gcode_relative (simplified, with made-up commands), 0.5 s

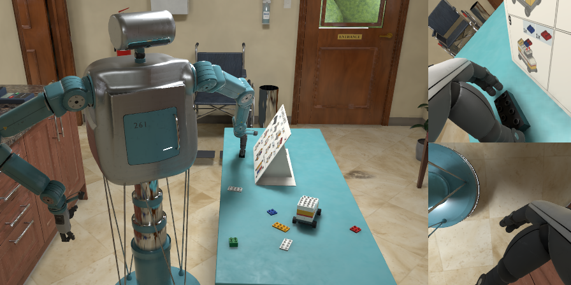R -3 -303 767, -73 41 -55, 45 -33 -83, 96, tips 15 -12 123, 21 106 124, 4 106 125. L -307 643 752, 0 0 -100, 82 -57 0, 72, tips 15 -3 124, 21 -90 125, 4 -91 125. Base. Camera 1472 -440 1707, -82 42 -40, 46 89 0

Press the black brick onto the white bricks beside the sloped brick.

T2 G91 G1 X-0.5 Y-0.3 Z-11.9 A0.0 B0.0 C0.0 S45.7
T2 M100 (thumb) 0.2 -4.6 -0.7
T2 M100 (index) -0.1 5.8 -0.8
T2 M100 (middle) 0.1 9.2 -0.7
